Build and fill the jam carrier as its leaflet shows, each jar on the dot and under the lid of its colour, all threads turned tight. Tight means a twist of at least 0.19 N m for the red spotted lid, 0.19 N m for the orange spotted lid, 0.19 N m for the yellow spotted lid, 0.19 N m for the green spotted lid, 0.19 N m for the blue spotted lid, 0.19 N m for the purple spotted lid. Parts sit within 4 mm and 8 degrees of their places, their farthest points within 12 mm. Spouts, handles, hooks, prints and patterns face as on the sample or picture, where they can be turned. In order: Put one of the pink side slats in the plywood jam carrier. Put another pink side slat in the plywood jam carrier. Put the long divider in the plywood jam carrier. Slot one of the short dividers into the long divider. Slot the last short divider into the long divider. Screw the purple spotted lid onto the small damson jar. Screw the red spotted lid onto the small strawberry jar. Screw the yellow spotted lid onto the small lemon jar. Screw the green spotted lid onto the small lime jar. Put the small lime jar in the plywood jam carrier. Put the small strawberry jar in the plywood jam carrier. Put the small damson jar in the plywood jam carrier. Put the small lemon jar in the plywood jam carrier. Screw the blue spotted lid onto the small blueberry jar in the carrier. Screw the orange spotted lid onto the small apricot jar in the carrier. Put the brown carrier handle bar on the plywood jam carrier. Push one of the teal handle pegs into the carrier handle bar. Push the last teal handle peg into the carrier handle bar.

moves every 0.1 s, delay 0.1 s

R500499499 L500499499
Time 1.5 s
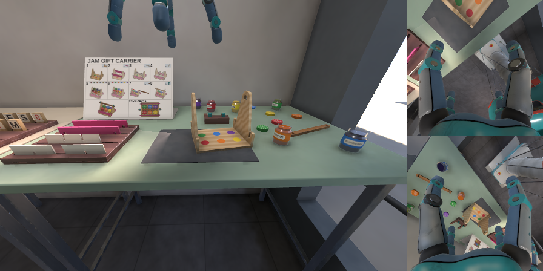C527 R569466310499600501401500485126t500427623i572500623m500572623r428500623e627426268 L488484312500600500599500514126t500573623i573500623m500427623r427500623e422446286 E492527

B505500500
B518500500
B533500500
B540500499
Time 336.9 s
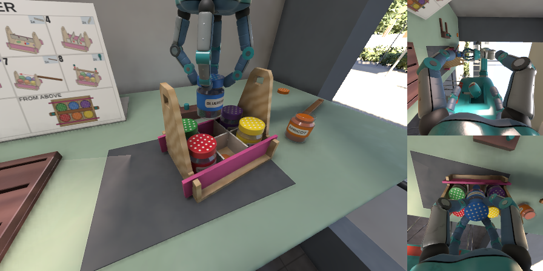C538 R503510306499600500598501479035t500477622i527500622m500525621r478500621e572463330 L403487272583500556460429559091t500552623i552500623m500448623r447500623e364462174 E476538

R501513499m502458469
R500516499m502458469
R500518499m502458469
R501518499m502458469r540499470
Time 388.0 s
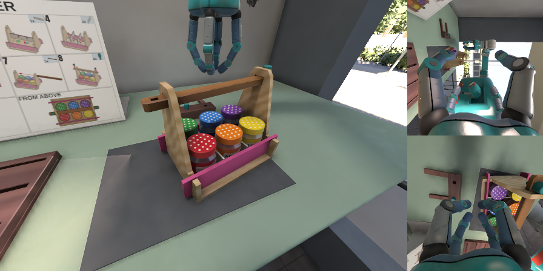C538 R503511328500600499476499403025t500480622i518500623m500519623r482500623e578457329 L403487272583500556460429558091t500553623i552500623m500448624r447500623e364461174 E476538

R468532522m500501500e468518501
R477528516
R488521508t500501501i499500500m500499500
R496514502i499500500
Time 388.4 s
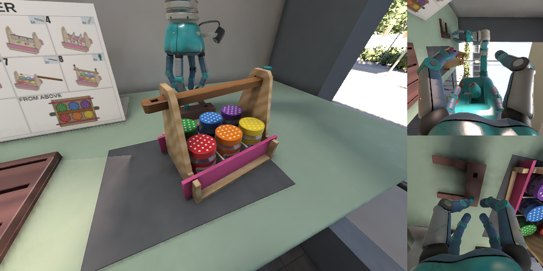C538 R490525337500600499476499403028t500479623i521500623m500521623r479500623e563465330 L403487272583500556460429558091t500553623i552500623m500448624r447500623e364462174 E476538

R500506500
R501501499
hold
hold
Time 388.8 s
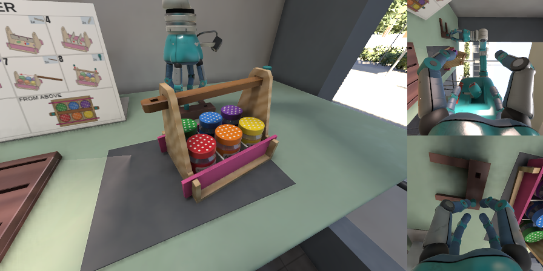C538 R490528337499600500476500403027t500480623i520500623m500520623r479500623e561467330 L403487272583500556460429558091t500553623i552500623m500448624r447500623e364462174 E476538

R500500500
R499502500
R499506500
R499509500501500499500
R499510500
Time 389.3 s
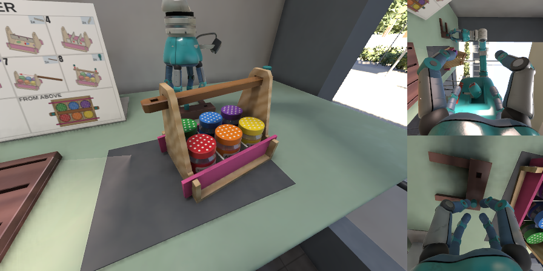C538 R489529337499600500476500403026t500480623i520500623m500520623r479500623e561468330 L403487272583500556460429558091t500553623i552500623m500448624r447500623e364462174 E476538

R499510499t500505500i496500500m500496500r504500500
R500508499t500506500i495500500m500495500r505500500
R500505500t500506500i495500500m500495500r505500500
R500502500t500506500i494500500m500495500r506500500
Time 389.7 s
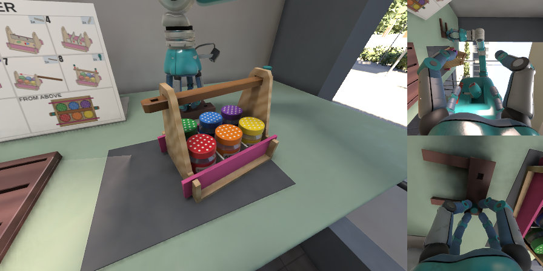C538 R489534337500600500476500403020t500484624i517500623m500518623r482500623e560471329 L403487272583500556461429558091t500553623i552500623m500448624r447500623e364462174 E476538

Rt500506500i494500500m500495500r506500500
Rt500501500i494500500m500495500r506500500
Rt500500499i494500500m500494500r506500500
Rt500510495i489500494m500489494r511500494
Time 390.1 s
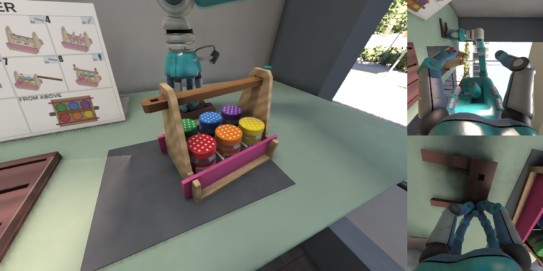C538 R489535338500600501476501403011t500488624i512500624m500513624r487500624e560471329 L403487272583500556461429558091t500553623i552500623m500448624r447500623e364462174 E476538

Rt500524485i471500478m500472479r528500478
Rt500532474i460500459m500461461r539500460
R500497499t500533471i460500455m500460456r541500455
R500492499t500532472i460500457r540500457
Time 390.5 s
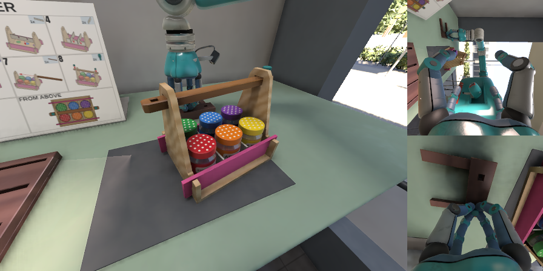C538 R489535338500600501476501403007t500490623i510500623m500511623r489500623e560471329 L403487272583500556461429558091t500553623i552500623m500448624r447500623e364462174 E476538

R500484498500499500500i461500458
R500471495500497500500t500531473
R500460490500493500500
R499452480500482500500
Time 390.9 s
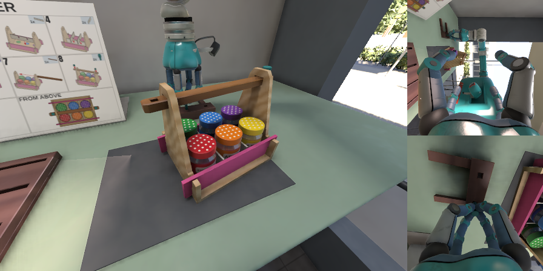C538 R489528337500600501478501403007t500491622i509500622m500511623r489500623e560468329 L403487272583500556460429558091t500553623i552500623m500448624r447500623e364462174 E476538

R499451470499469500500
R499452462499459500500
R499456456500454500500
R498461451500452500500
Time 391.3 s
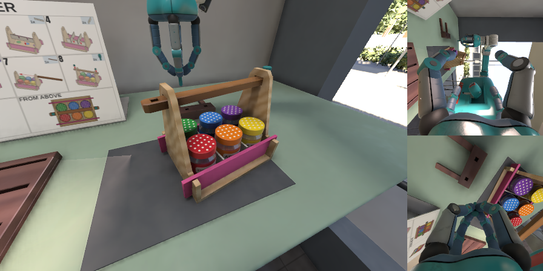C538 R488508325500600500520501402007t500491622i509500622m500511623r489500623e560457329 L403487272583500556461429558091t500553623i552500623m500448624r447500623e364462174 E476538

R498468447499452500500
R498478446499453500500
R499488449499455500500
R499499458499464500500
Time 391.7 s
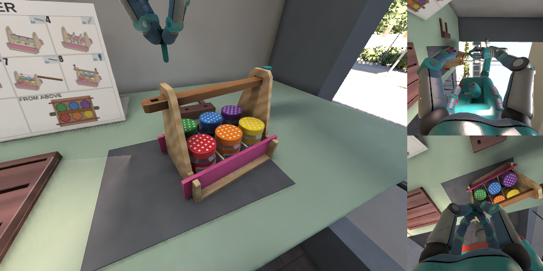C538 R488495302499600501580501440007t500491622i509500622m500511623r489500623e555450328 L403487272583500556461429558091t500553623i552500623m500448624r447500623e364462174 E476538

R499507469499476500500
R500511484500488500500
R500510494500496500500r541500456
R500505499
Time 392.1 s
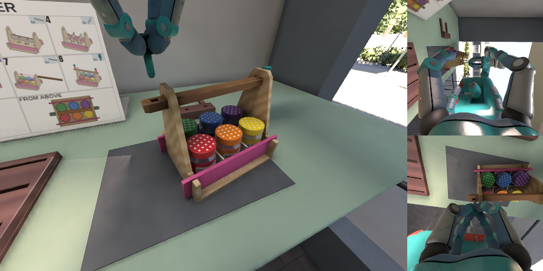C538 R487497289500600500597500476007t500491622i509500622m500511623r489500623e548452327 L403487272583500556460429558091t500553623i552500623m500448624r447500623e364462174 E476538

hold
hold
hold
hold
R500501499
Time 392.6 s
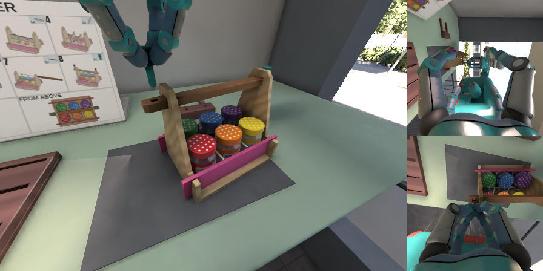C538 R487499289500600500597500476007t500491622i509500622m500511623r489500623e548453327 L403487272583500556461429558091t500553623i552500623m500448624r447500623e364462174 E476538

R500502499
R500504499
R500505498
R500506498501500500500
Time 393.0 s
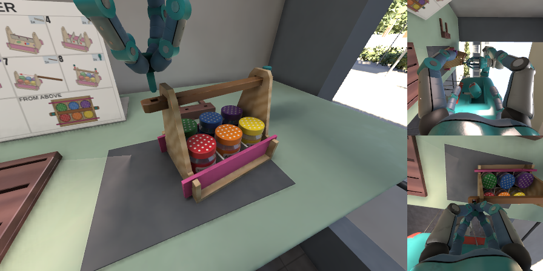C538 R487500289500600500597500476007t500491622i509500622m500511623r489500623e548454327 L403487272583500556461429558091t500553623i552500623m500448624r447500623e364462174 E476538

R500507499t500531474m499460455
R501507500
R502506500
R502507500
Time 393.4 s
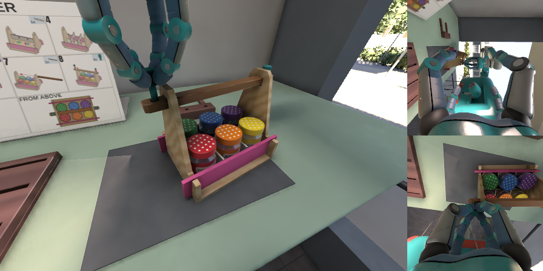C538 R487503289499600501597501476007t500491623i509500622m500511623r489500623e547455327 L403487272583500556461429558091t500553623i552500623m500448624r447500623e364462174 E476538

R502508500
R503508501i461500459m499460456
R503507501
hold
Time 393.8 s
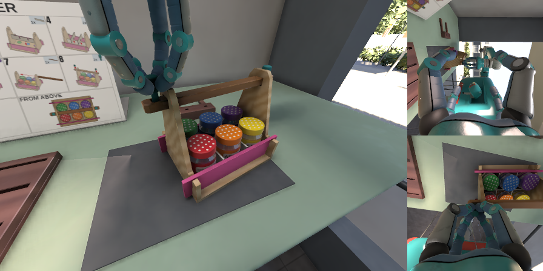C538 R487505289499600501597501476006t500491623i509500622m500511622r489500623e548457328 L403487272583500556460429558091t500553623i552500623m500448624r447500623e364462175 E476538

hold
Rm499460457
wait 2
R501503500t500517489i476500483m499475482r526500481
R500500500t500501500i499500500m500499500r501500500
Rt500499500i501500500m500501500r499500500
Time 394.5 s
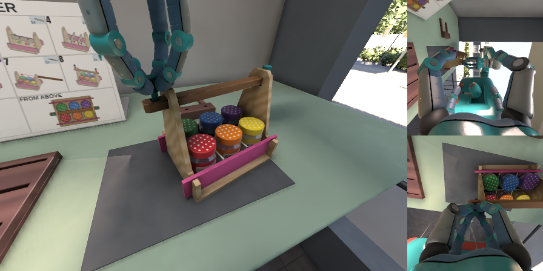C538 R487505289499600501597501476007t500490623i510500623m500511622r489500623e548457327 L403487272583500556460429558091t500553623i552500623m500448624r447500623e364462174 E476538

R501500500t500498500i502500500m500502500r498500500
Rt500497499i503500499m500503499r498500499
Rt500496499i505500500m500505500r497500499
R501496499t500496500i506500501m500506501r497500500
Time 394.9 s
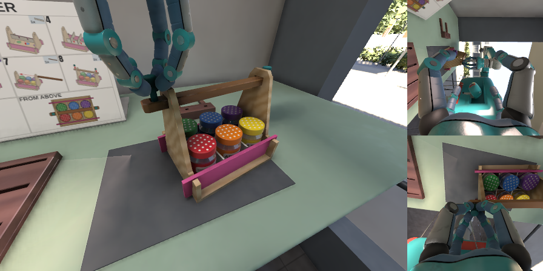C538 R487505289500600501597501476013t500487623i512500622m500513622r485500623e547456327 L403487272583500556460429558091t500553623i552500623m500448624r447500623e364462174 E476538

R501492499i507500501m500506502
R501488499i505500501m500503501
R501487498t500504500i497500500m500497500r504500500
R500490498t500505500m500496500r505500500
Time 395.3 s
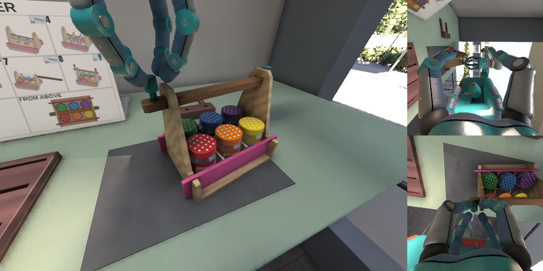C538 R487502288500600501597500476021t500483623i518500623m500518623r483500623e547455327 L403487272583500556461429558091t500553623i552500623m500448624r447500623e364462174 E476538

R500495499t500505500i495500500m500496500r505500500
Rt500505500i495500500m500495500r506500500
Rt500505500i495500500m500495500r506500500
R500500499t500505500i495500500m500495500r506500500
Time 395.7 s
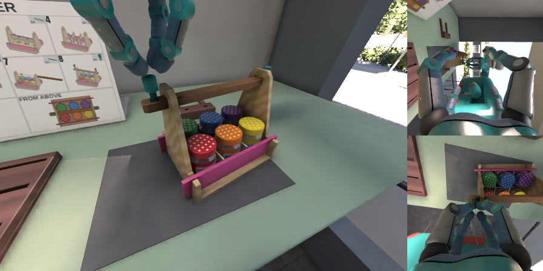C538 R487500288500600501597501476009t500490623i512500623m500513623r489500624e547453327 L403487272583500556461429558091t500553623i552500623m500448624r447500623e364462174 E476538

R500502499t500505500i495500500m500495500r506500500
R501504500t500505500i495500500m500495500r506500499
R501506500i494500500m500494500
R502508500t500503499i496500499m500496499
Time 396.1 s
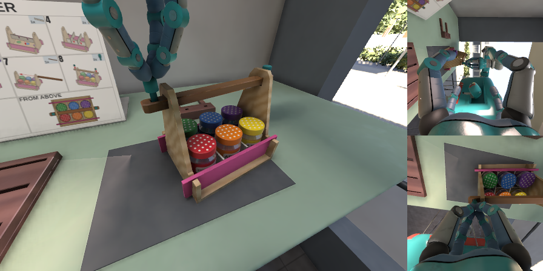C538 R487501288499600501597501476002t500493625i509500625m500509624r492500625e547454327 L403487272583500556461429558091t500553623i552500623m500448624r447500623e364462174 E476538

R502512500t500508495i489500493m500490494r513500493
R503513500
R503513500
R503512500m500492495
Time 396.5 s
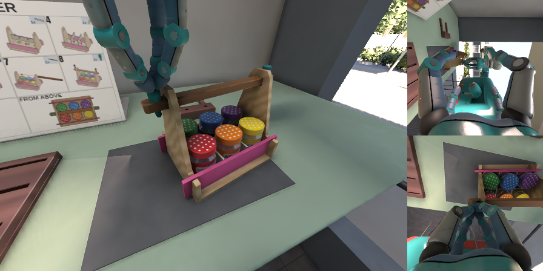C538 R487504288499600501597502476000t500494624i508500624m500507623r493500625e548456327 L403487272583500556460429558091t500553623i552500623m500448624r447500623e364462175 E476538

R503513500
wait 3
R502507500
R500498499
R498483498
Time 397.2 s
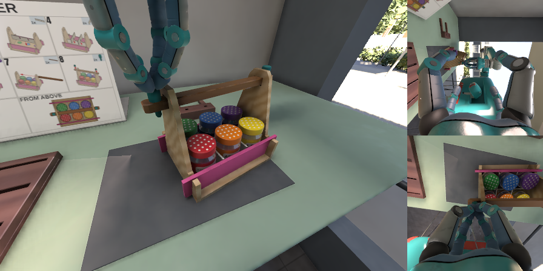C538 R487504288498600501597502476000t500494624i508500624m500507623r493500625e548456328 L403487272583500556460429558091t500553623i552500623m500448624r447500623e364462175 E476538

R496467498i490500495
R499462499t500502498i496500497m500498498r506500496
R505469503t500492499i506500499m500507499r494500498
R517483509t500485500i513500500m500514501r486500499
